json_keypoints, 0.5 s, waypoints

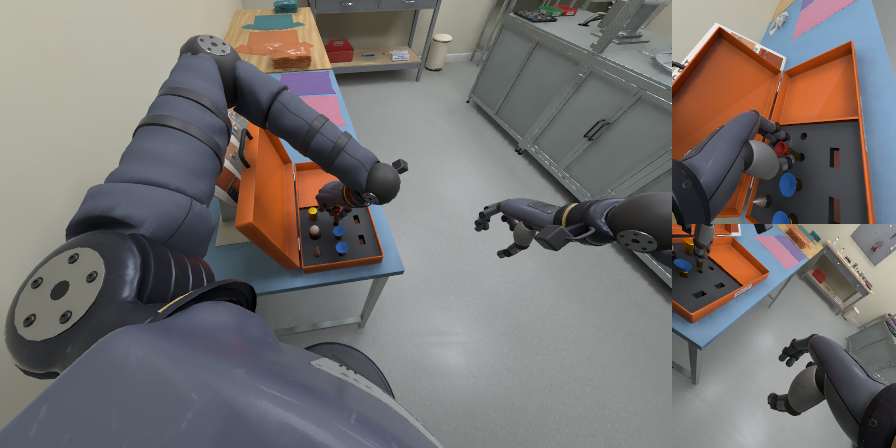R 503 -116 143, 0 1 -100, 71 70 0, 52, tips 15 13 124, 24 81 125, 6 80 126, -10 40 66, -22 39 59. L 431 231 81, -3 6 -100, -26 -96 -5, 7, tips 15 -35 124, 24 -58 126, 6 -57 125, -10 -43 56, -22 -42 51. Base. Head 32 54. Camera 112 38 551, 50 30 -81, 52 -85 0
{"right": {"points": [503.1, -116.5, 263.3, 477.3, -141.0, 143.2, 528.7, -90.5, 143.4], "thumb": [15.1, 13.5, 124.5], "index": [24.2, 80.6, 125.2], "middle": [6.3, 80.4, 125.7], "ring": [-9.9, 40.4, 65.9], "little": [-21.6, 39.4, 59.2]}, "left": {"points": [435.0, 224.2, 200.9, 427.3, 217.8, 80.5, 434.5, 244.0, 81.8], "thumb": [15.3, -35.5, 123.8], "index": [23.7, -58.3, 125.7], "middle": [6.0, -57.0, 124.7], "ring": [-9.8, -42.8, 56.3], "little": [-22.0, -41.6, 51.4]}, "base": [0.0, 0.0, 0.000], "head": [0.551, 0.950]}

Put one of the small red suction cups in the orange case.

{"right": {"points": [503.0, -116.4, 263.3, 477.2, -141.0, 143.2, 528.7, -90.4, 143.5], "thumb": [15.1, 13.3, 124.5], "index": [24.1, 80.8, 125.2], "middle": [6.2, 80.6, 125.7], "ring": [-9.9, 40.5, 65.5], "little": [-21.4, 39.5, 59.2]}, "left": {"points": [429.9, 230.1, 191.3, 427.4, 223.5, 71.1, 432.7, 242.8, 71.6], "thumb": [16.1, -42.4, 121.7], "index": [22.6, -52.2, 123.6], "middle": [5.9, -54.6, 123.7], "ring": [-9.9, -42.7, 56.8], "little": [-21.7, -41.6, 51.4]}, "head": [0.548, 0.951]}
